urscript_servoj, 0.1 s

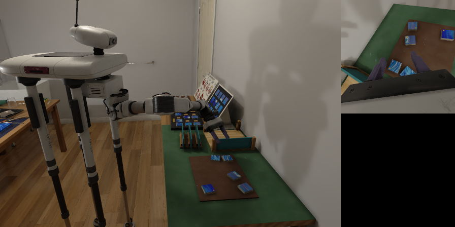R joints 32 108 -105 108 -121 91 118, 824 54 148, 58 -47 -66, -63 -78 -1, 65. Torso joints 672. Base. Camera 781 -1004 725, -21 90 -38, 97 22 -2
servoj([0.5599, 1.8881, -1.8306, 1.8816, -2.1147, 1.5921, 2.0529])
rq_move(104)
set_torso([0.672])
set_base([0.000, 0.000, 0.0000])

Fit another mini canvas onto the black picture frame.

servoj([0.6149, 1.8546, -1.8725, 1.8066, -2.1518, 1.5401, 2.0241])
